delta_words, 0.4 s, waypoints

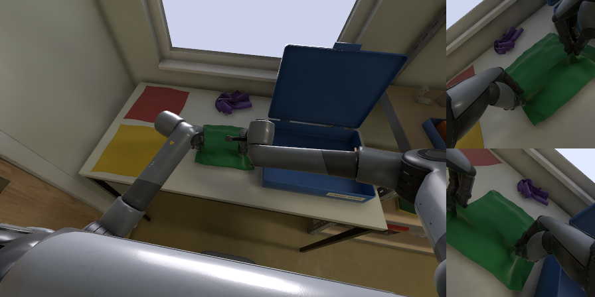R 74 634 419, -12 98 -15, 4 15 99, 0, tips 15 42 123, 24 49 124, 6 50 126, -13 47 121. L -96 638 433, 8 98 -19, -30 -16 -94, 0, tips 17 -43 124, 24 -54 126, 6 -50 126, -13 -47 121. Base. Head 10 56. Camera 1476, 0 83 56, 100 0 0

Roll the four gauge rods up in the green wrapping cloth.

R right 2 down 4 away 6 tipnear 1t505526488i499484493m500490495r500500500 L right 1 down 4 away 7 tipnear 1t504470487i499519492m500510495r500500500 B500500500
